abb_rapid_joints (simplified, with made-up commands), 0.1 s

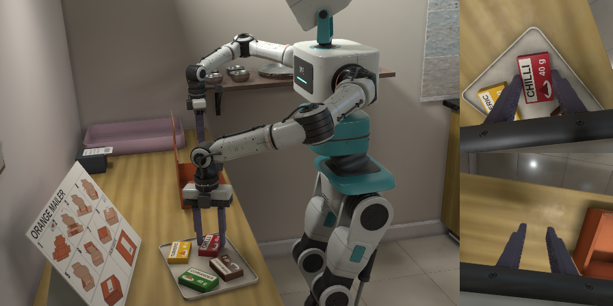R joints 103 54 -112 100 96 -79 45, 467 -294 921, -1 -1 -100, 1 100 -1, 36. L joints 85 50 -103 78 90 -73 96, 523 347 828, -1 0 -100, -93 38 1, 53. Torso joints 377. Base. Camera 657 1623 1554, -15 -93 -34, -98 17 -5
T_ROB_R: MoveAbsJ [103.2,54.2,-111.5,100.2,95.8,-78.7,44.5], v10, fine, tool0;
T_ROB_R: g_MoveTo 35.9;
T_ROB_L: MoveAbsJ [84.6,49.9,-103.0,78.1,90.0,-72.9,96.4], v10, fine, tool0;
T_ROB_L: g_MoveTo 53.3;
Set_torso [376.9];
Set_base [0.0,0.0,0.0];

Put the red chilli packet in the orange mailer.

T_ROB_R: MoveAbsJ [103.1,54.3,-111.5,100.2,95.7,-78.6,44.5], v10, fine, tool0;
T_ROB_L: MoveAbsJ [88.4,50.4,-103.6,80.7,91.3,-75.6,97.1], v200, fine, tool0;
T_ROB_L: g_MoveTo 50.7;
Set_torso [377.8];
Set_base [0.0,-0.1,0.0];
